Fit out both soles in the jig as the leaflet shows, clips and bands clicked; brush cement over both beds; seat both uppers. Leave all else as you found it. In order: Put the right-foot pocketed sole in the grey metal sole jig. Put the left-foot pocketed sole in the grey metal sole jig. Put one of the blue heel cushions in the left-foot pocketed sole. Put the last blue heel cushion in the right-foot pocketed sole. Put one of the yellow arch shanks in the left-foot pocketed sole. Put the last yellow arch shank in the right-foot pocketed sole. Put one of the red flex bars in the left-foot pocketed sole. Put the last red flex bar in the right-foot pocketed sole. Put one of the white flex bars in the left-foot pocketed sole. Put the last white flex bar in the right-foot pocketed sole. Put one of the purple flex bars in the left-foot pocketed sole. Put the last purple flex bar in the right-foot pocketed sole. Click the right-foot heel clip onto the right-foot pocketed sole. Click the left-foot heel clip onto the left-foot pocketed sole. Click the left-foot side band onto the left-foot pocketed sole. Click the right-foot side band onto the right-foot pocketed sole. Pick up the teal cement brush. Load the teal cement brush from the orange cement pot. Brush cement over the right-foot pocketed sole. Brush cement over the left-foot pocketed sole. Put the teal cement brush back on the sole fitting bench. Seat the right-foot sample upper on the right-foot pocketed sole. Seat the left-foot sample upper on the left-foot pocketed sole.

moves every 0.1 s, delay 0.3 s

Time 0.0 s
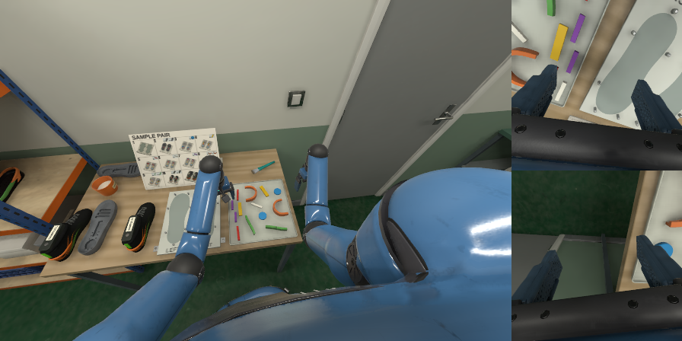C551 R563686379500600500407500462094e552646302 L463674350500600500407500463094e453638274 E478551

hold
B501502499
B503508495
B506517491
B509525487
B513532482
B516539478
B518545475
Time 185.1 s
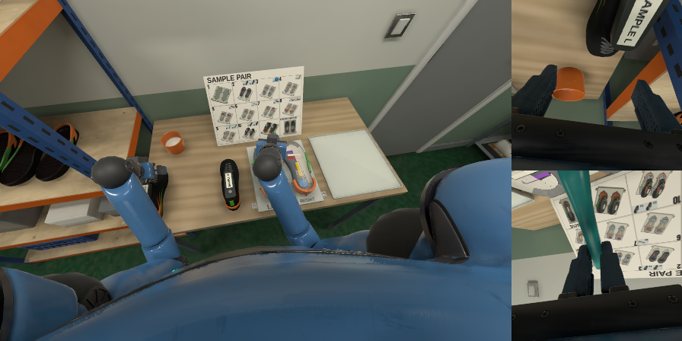C560 R512631363513548587401504512015e545651264 L405641330479585548403487479094e439650252 E490560

R447491512509488501500
R448491512509488501500
R447491511509488502500
R447492511508488502500
R448492511508488502500
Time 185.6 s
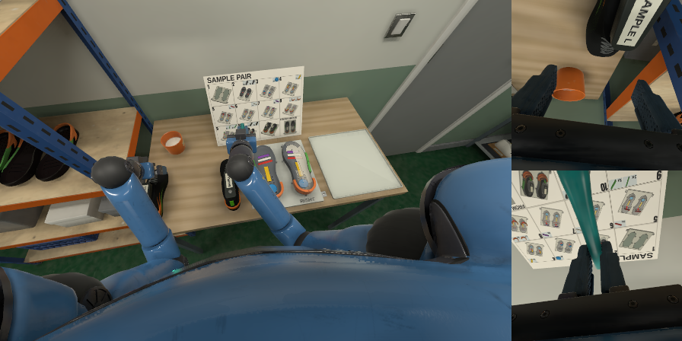C560 R483626370493533594400503491015e536649270 L405641330479585548403487479094e439650252 E490560

R447492511508488502500
R447493510508488503500
R447493510508488503500
R448494510508488504500
R448495510508488504500
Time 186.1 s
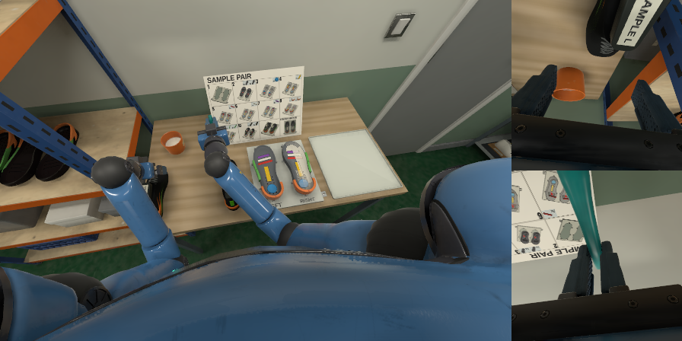C560 R453621375471517594404503471015e526645276 L405641330479585548403487479094e439650252 E490560

R448495510508488504500
R448496510507488504500
R448498510507489505500
R451501510507489505500
R463508507505491503500
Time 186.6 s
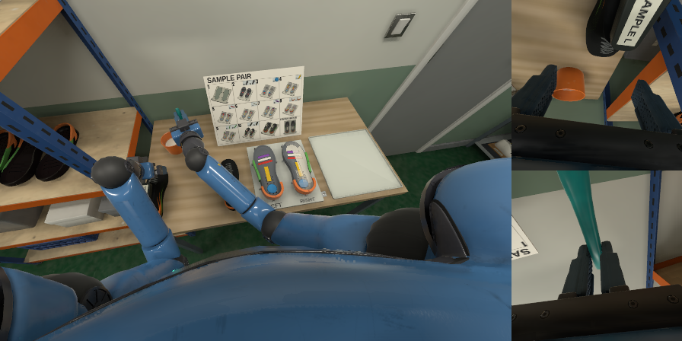C560 R424618381451501587413502451015e513638285 L405641330479585548403487479094e439650252 E490560

R477516505503494502500
R489522503
R497526501
R500526500
R501526500
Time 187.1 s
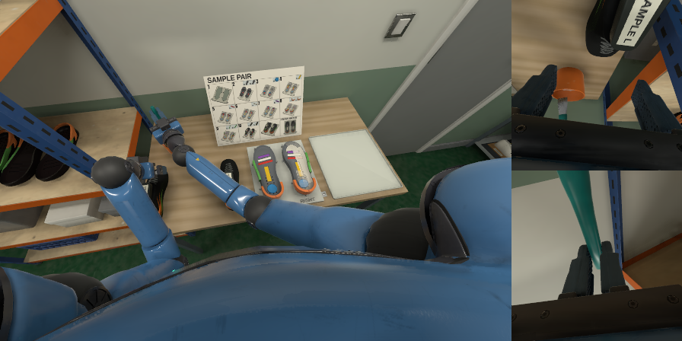C560 R403622384439489578421502439015e504629291 L405641330479585548403487479094e440650252 E490560

R500525501
R500522501
R500513500
hold
R501492500
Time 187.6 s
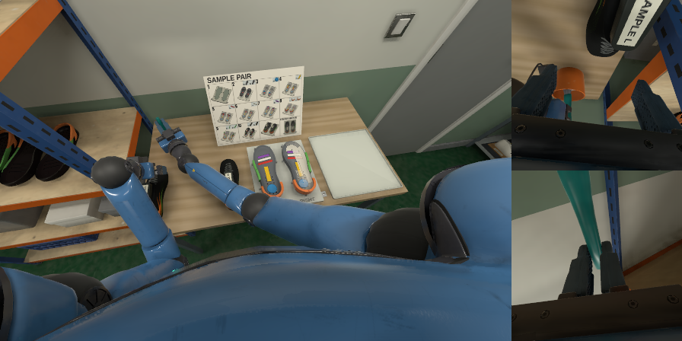C560 R403636384439489578421502438015e502627292 L405641330479585548403487479094e439650252 E490560

R501482500
R500477500
R500477499
R500478499500499500500
R500480499
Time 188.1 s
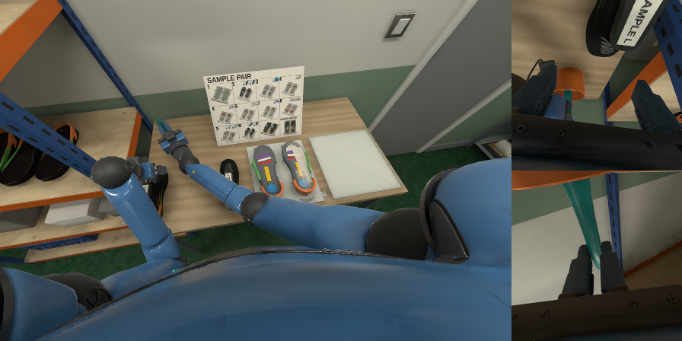C560 R403633384439489578421502439015e503628292 L405641330479585548403487480094e439650252 E490560

R500487500
hold
hold
hold
hold
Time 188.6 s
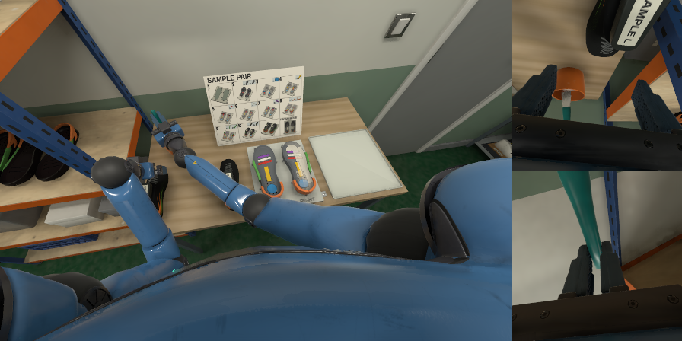C560 R403624384438489578422502438015e504629291 L405641330479585548403487479094e439650252 E490560

hold
hold
hold
R505487501500502500500
R510474502499503499500
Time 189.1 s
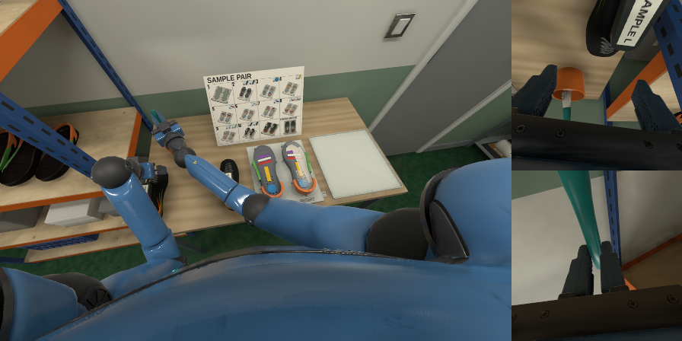C560 R403624384438489578422502438015e504629291 L405641330479585548403487479094e439650252 E490560

R525477504497506498500
R543489507496511497500
R554498508495514496500
R557500509494515495500
R557503509494515496500
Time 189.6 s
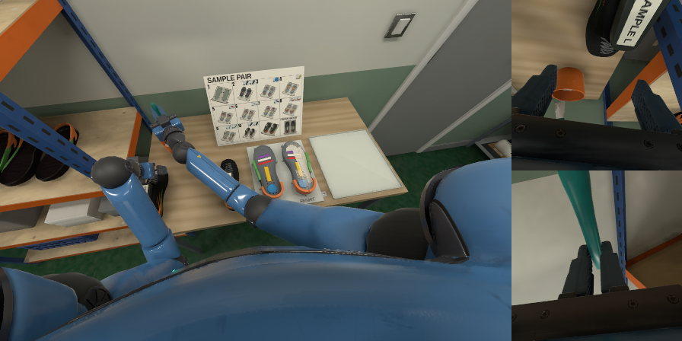C560 R411616386444493582417502444015e509633289 L405641330479585548403487480094e440650252 E490560

R556504509494515496500
R557505510493516496500
R558505509493516497500
R558505509493516498500
R558506508493516498500
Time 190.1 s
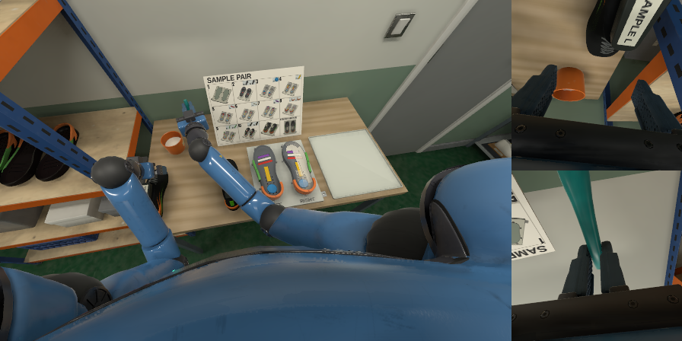C560 R442617391468507594406504467015e519640285 L405641330479585548403487480094e439650252 E490560

R558507508493516498500
R558507508493516498500
R557507507493516499500
R557508507493515499500
R558508507493515499500
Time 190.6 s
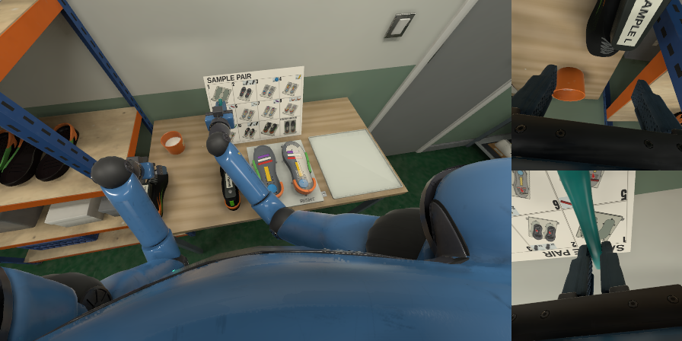C560 R473621395496521598400506494015e526643285 L405641330479585548403487480094e439650252 E490560

R558508506492516500500
R557508506492516500500
R556508506493516500500
R556509505493515501500
R555510505493515502500
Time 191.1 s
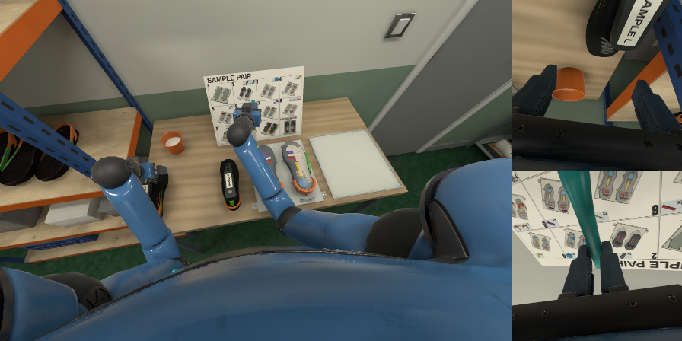C560 R504626399523535591403508521015e531643288 L405641330479585548403487480094e439650252 E490560

R555511505493515502500
R555512504493515502500
R554512504493515502500
R552513504493514503500
R545515503494512503500
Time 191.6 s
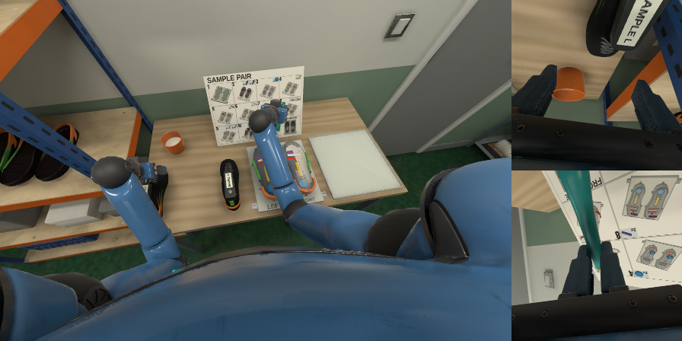C560 R535631402546547575412510547015e537642294 L405641330479585548403487480094e439650252 E490560

R535515502496510502500
R521511501498506501500
R507504500499502500500
hold
hold
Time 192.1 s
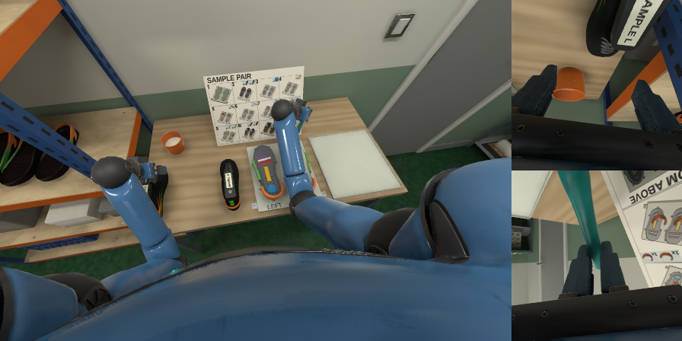C560 R559639404559557558424512564015e542640299 L405641330479585548403487480094e439650252 E490560

hold
hold
hold
hold
hold
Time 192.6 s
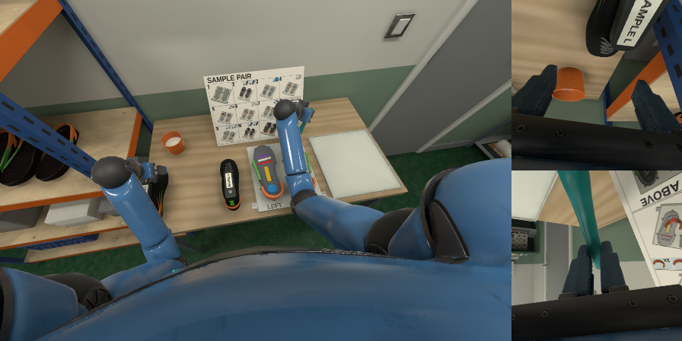C560 R560640404559557557425513565015e542640300 L405641330479585548403487479094e439650252 E490560

R500507499
R500514499
R500514499
R499511499
R493506497
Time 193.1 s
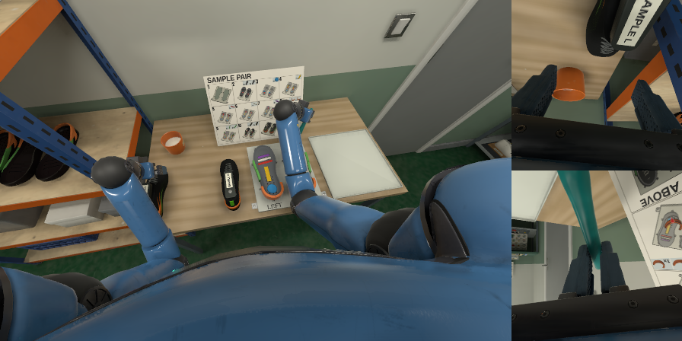C560 R560642404559557557425513565015e542640298 L405641330479585548403487479094e439650252 E490560

R488502494501500500500
R486501491
R486501490500499500500
R485501493500493500500
R484501498500486501500
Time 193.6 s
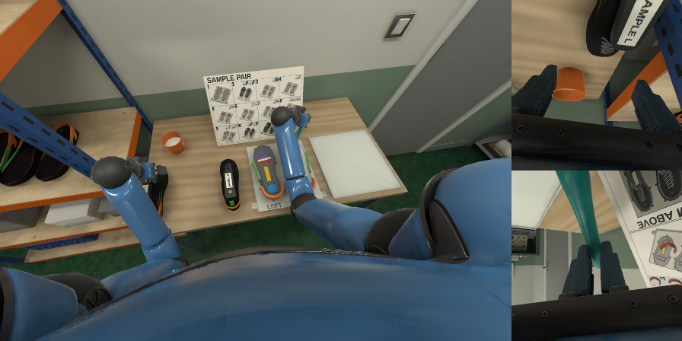C560 R557646402559557558425513564015e541642296 L405641330479585548403487479094e439650252 E490560

R481502503499480501500
R477501504499475500500
R475502496498472500500
R475503486497472501500
R475504480497471501500
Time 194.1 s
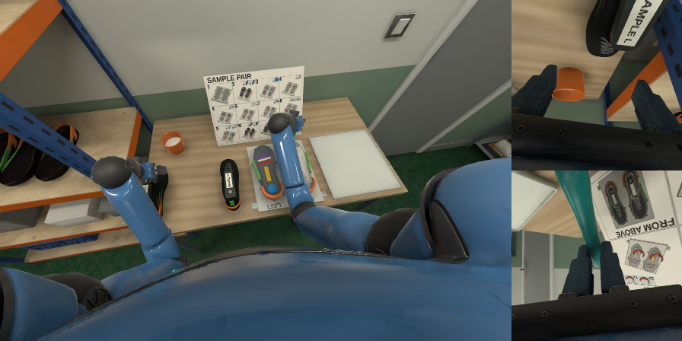C560 R547647400543558569411513544015e543645288 L405641330479585548403487480094e439650252 E490560

R479504477497473501500
R494504470497482501500
R511504464497494501500
R523503464497507501500
R529502466498516501500
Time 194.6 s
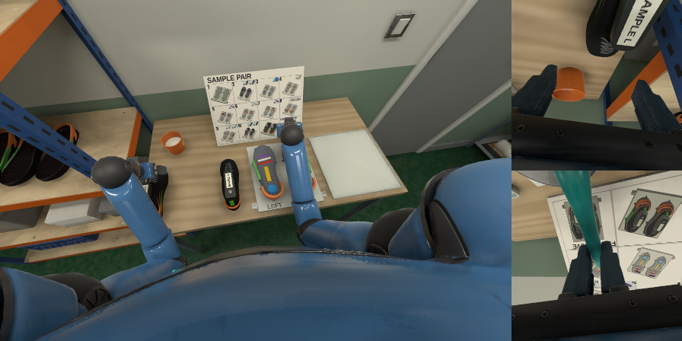C560 R535649391503562578401513494015e549650274 L405641330479585548403487480094e439650252 E490560

R525502464499516502500
R517502462499510502500
R502502465498497502500
R489502471498485502500
R487501478500484501500
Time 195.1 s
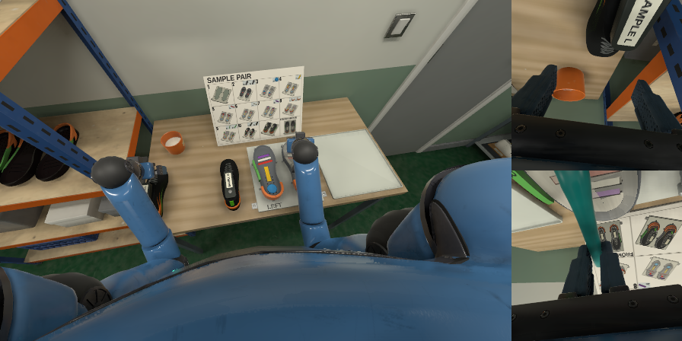C560 R546650371513565574401509509015e552652257 L405641330479585548403487480094e439650252 E490560

R492500484501487499500
R494500487501488499500
R493500489502487499500
R488500490501482500500
R483500490500478500500
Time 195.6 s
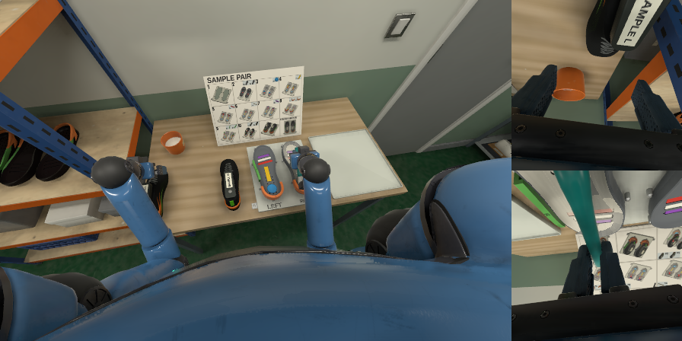C560 R543651357495566575401509486015e554651243 L405641330479585548403487479094e439650252 E490560

R482499489501476500500
R483500488501476499500
R487500487502479498500
R492499488502483498500
R496499493501490499500
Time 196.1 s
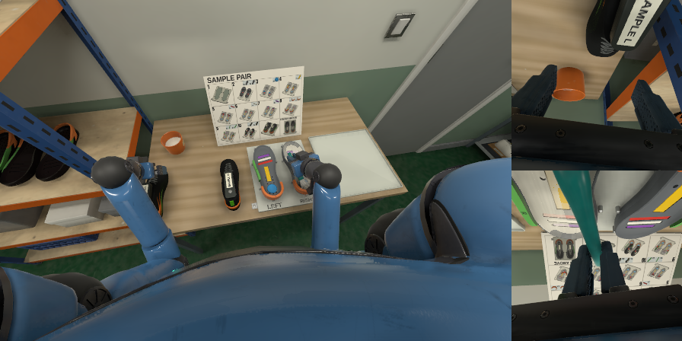C560 R535651351468565569414510450015e552650241 L405641330479585548403487479094e439650252 E490560

hold
R500500500
hold
hold
R501500501500501500500
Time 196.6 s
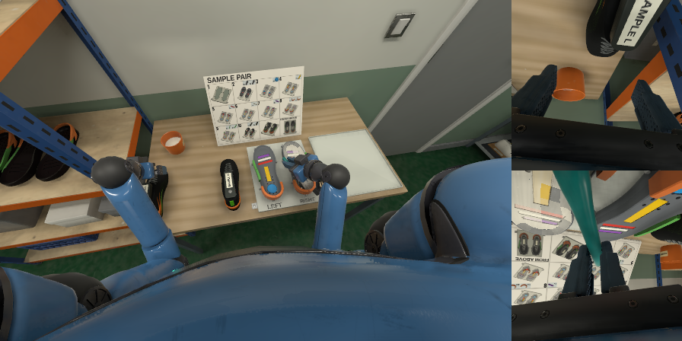C560 R532650347456564562426513434015e551650241 L405641330479585548403487479094e439650252 E490560

R503500505499507501500
R507500510499514503500
R512500512499520503500
R516500512500523502500
R518499511501524501500
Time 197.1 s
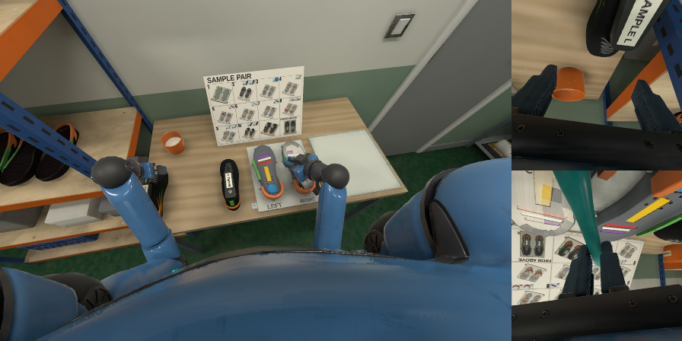C560 R533650349460565565422512439015e551650241 L405641330479585548403487479094e439650252 E490560

R518499510501524501500
R514500510501521501500
R509500511501516501500
R506500513501512501500
R507500515501512501500
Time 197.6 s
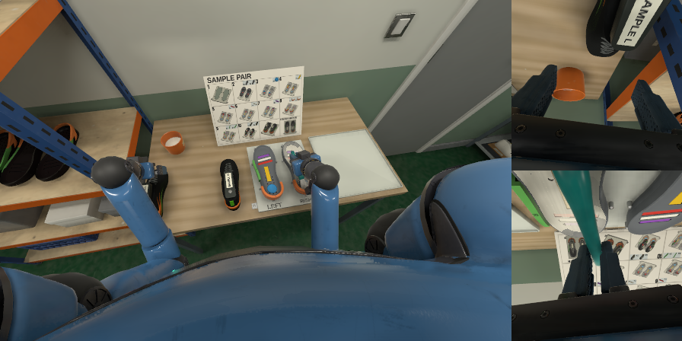C560 R541650355488564576403509477015e554650240 L405641330479585548403487479094e439650252 E490560

R512499521501516500500
R514498528502519498500
R502497534503508497500
R487497537504494497500
R477498536504485498500
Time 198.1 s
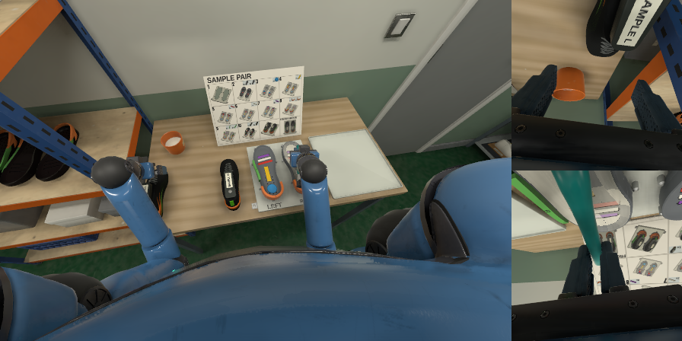C560 R547650365509562578400508506015e553652252 L405641330479585548403487479094e439650252 E490560

R473497534503483499500
R476496535504490499500
R484496536505501499500
R500496531505514500500
R515495524505523500500
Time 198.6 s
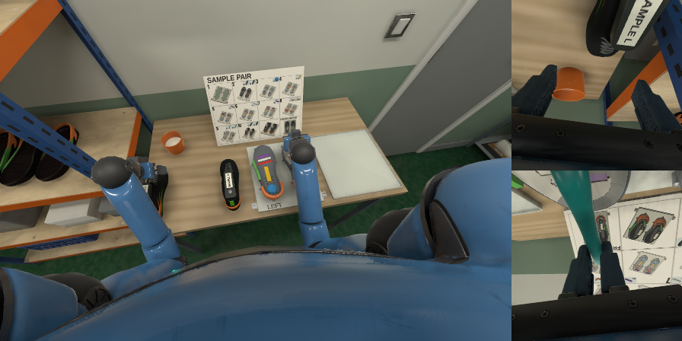C560 R538649385501557582401512492015e550651267 L405641330479585548403487479094e439650252 E490560

R524495519506527499500
R526495515505528499500
R525497506503527499500
R524498498502526499500
R520498496502522499500
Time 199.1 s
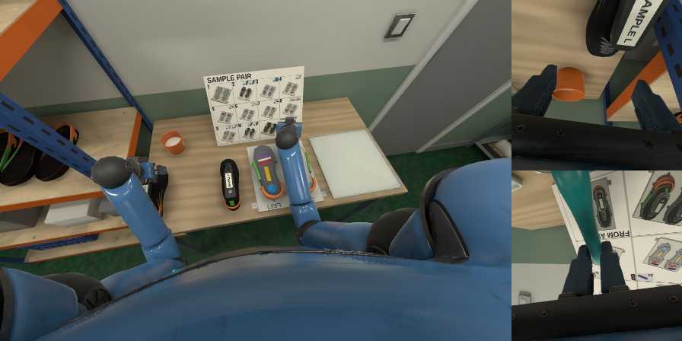C560 R542647399530549582405513528015e545648281 L405641330479585548403487479094e439650252 E490560

R517498498502517499500
R516498504501510499500
R514499509500504499500
R514499510501501499500
R513499507
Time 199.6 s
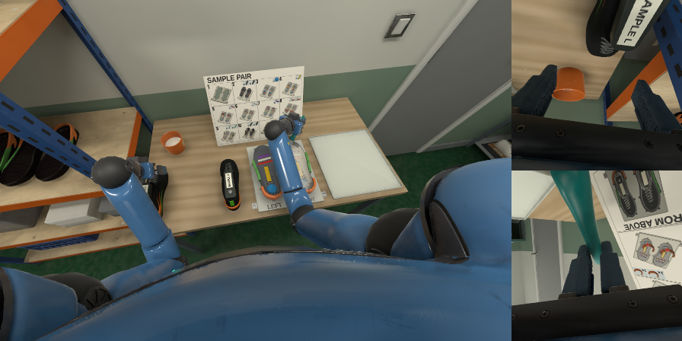C560 R554646400561545565424512563015e542644290 L405641330479585548403487479094e439650252 E490560

R502499500
R490500495501499499500
R486500491
R486501489500499500500
R485501493499493501500
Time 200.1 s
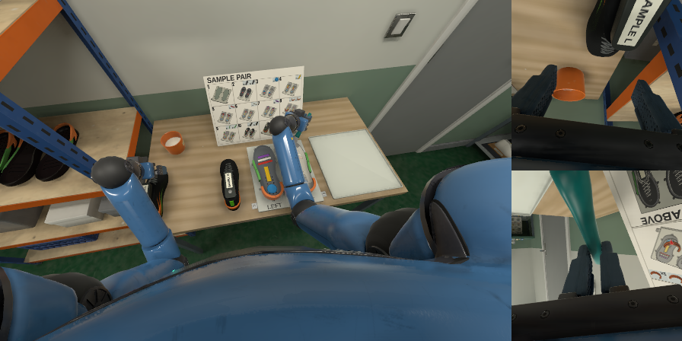C560 R558646403563543565425512565015e542644291 L405641330479585548403487480094e439650252 E490560

R484501498499486501500
R481501502499480501500
R478501503499475500500
R476502496499473500500
R474504487497472501500
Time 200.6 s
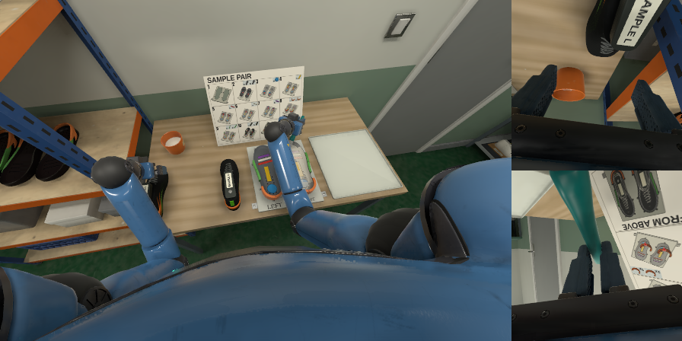C560 R549646400552544573416513552015e543647284 L405641330479585548403487480094e439650252 E490560

R475504481496471501500
R480504477497473501500
R494503471497482501500
R510503465497493501500
R522503464498506501500
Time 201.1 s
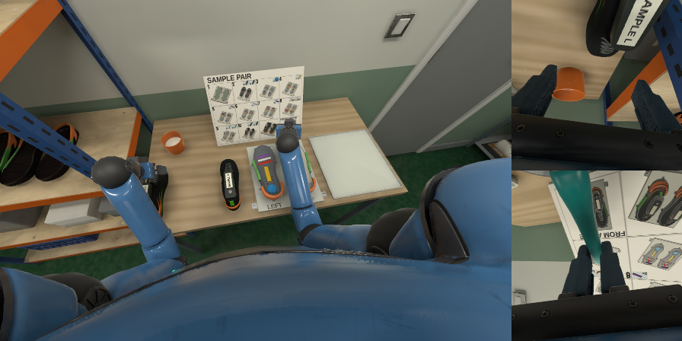C560 R536648394509549587401513503015e549651270 L405641330479585548403487480094e439650252 E490560

R528502465498515501500
R525502464498516502500
R518503462499512502500
R503503465499498502500
R490502470499485502500
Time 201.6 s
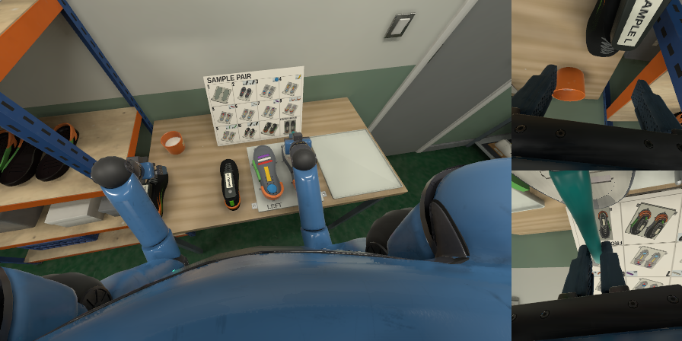C560 R544649375509553585401511504015e553652252 L405641330479585548403487480094e439650252 E490560

R488501477500484501500
R491500484501487499500
R494500488501488499500
R495500489501487499500
R489500489501483500500
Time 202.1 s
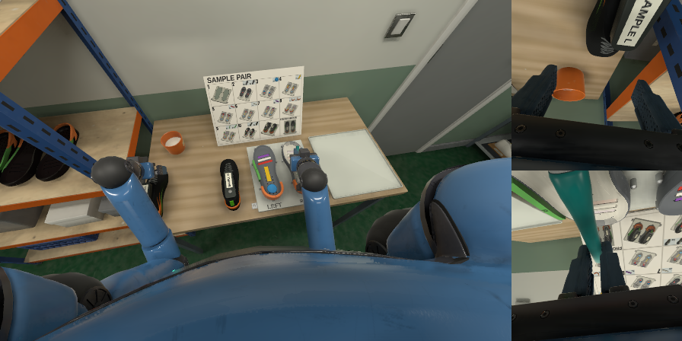C560 R543650359497554584401508491015e555649235 L405641330479585548403487479094e439650252 E490560

R483500490500478500500
R481501488500475499500
R482500487501475499500
R487500487502478499500
R491499488503482498500
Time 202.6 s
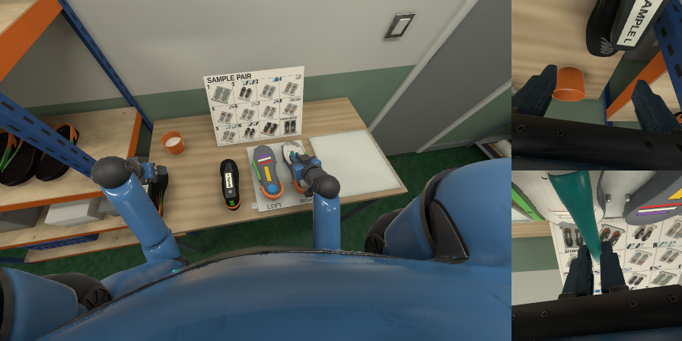C560 R537650353470553579409510459015e551648232 L405641330479585548403487479094e439650252 E490560

R496499493502490498500
hold
R500500500500499500500
hold
hold
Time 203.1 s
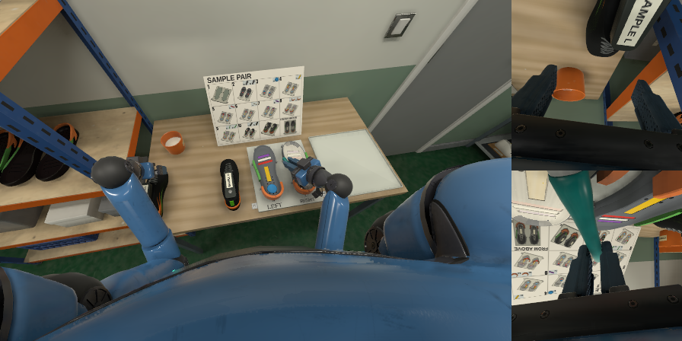C560 R532650347449552568426514434015e548649234 L405641330479585548403487479094e439650252 E490560

hold
hold
hold
hold
hold
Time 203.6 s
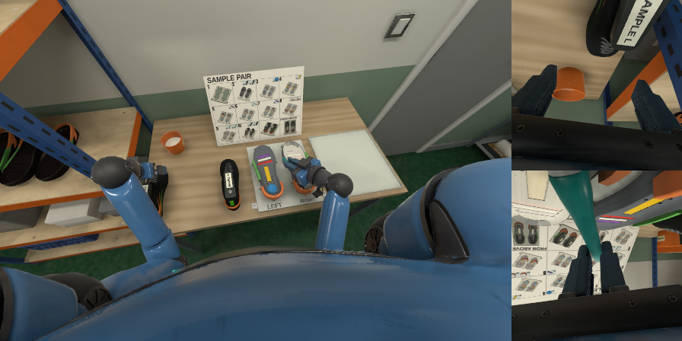C560 R532650347448552568427514433015e548649234 L405641330479585548403487479094e439650252 E490560

hold
hold
hold
R495487501498502499500
R489476502496505498500
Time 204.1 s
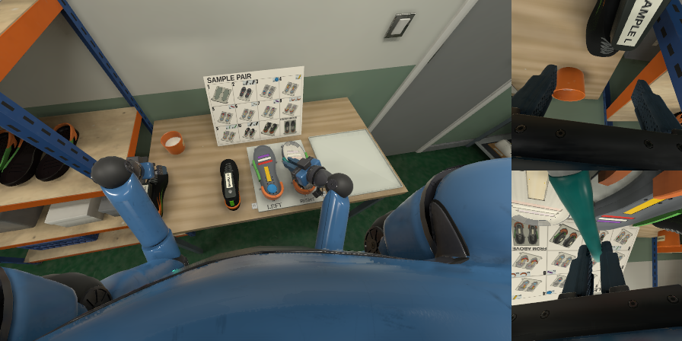C560 R532650347448552568427514433015e548649234 L405641330479585548403487479094e439650252 E490560

R479482504493509495500
R470494506490512494500
R465500506489514494500
R461502507487517494500
R458503507485518494500
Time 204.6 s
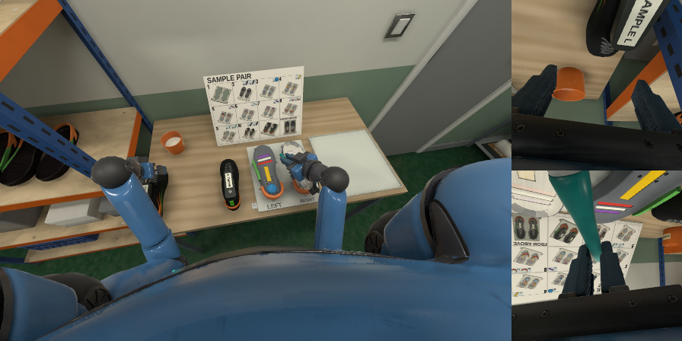C560 R525643348458560568421513440015e554651242 L405641330479585548403487479094e439650252 E490560

R455504506484519495500
R454504505484519497500 L499500500
R453503505484518499500
R453502505486517501500
R452502506490516506500
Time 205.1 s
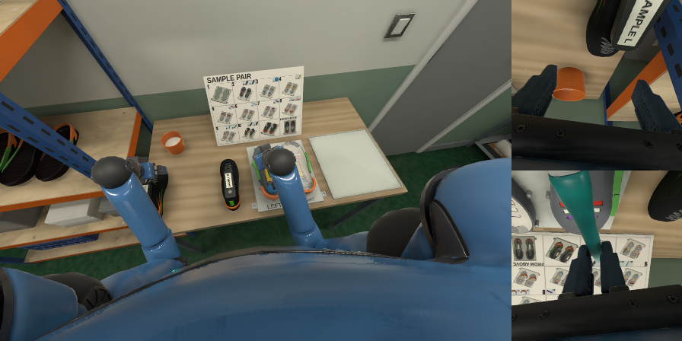C560 R502645352487580559406510467015e541650270 L405641330479585548403487479094e439650252 E490560

R451503506491515509500
R451508505489515510500
R453514504486516509500
R457522504482516506500
R460527503479516503500
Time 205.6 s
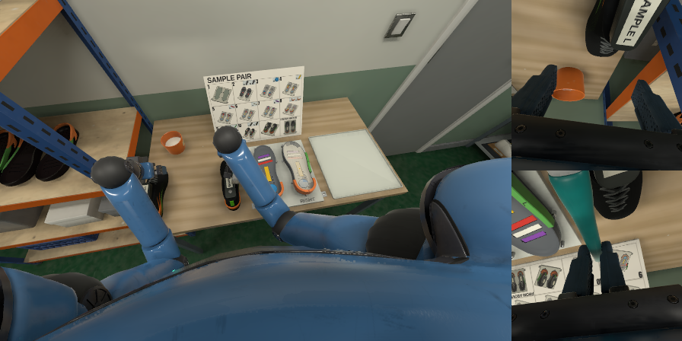C560 R475647355497591540400498497015e521640287 L405641330479585548403487479094e439650252 E490560

R464527502479515500500
R471525500482512499500
R482523500489507500500
R492521500496503502500
R498517500
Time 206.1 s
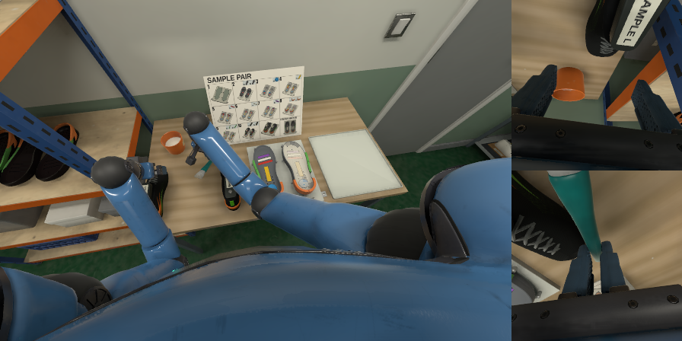C560 R453660356501600507404499529015e506625300 L405641330479585548403487479094e439650252 E490560

R501514500
R501513500
R500513500
R500513500
R501512500
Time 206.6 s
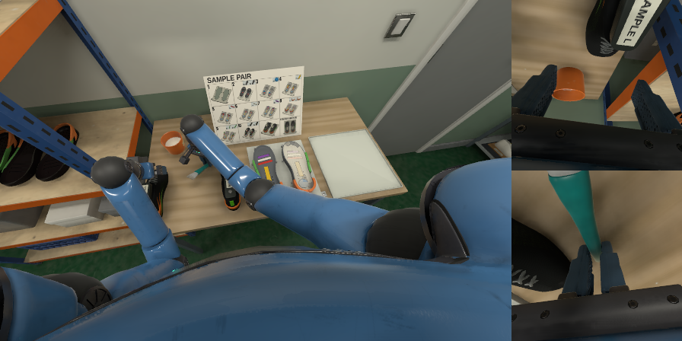C560 R449670356500600500406500534015e506624301 L405641330479585548403487479094e439650252 E490560

hold
R501501500
hold
R500500500
hold
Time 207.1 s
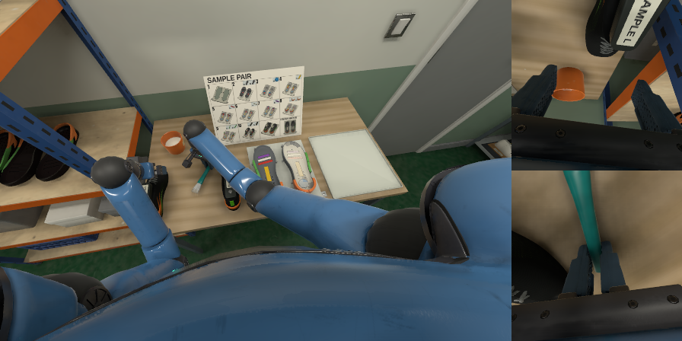C560 R449674356500600500406500534015e506625300 L405641330479585548403487479094e439650252 E490560

hold
hold
hold
hold
R504485501
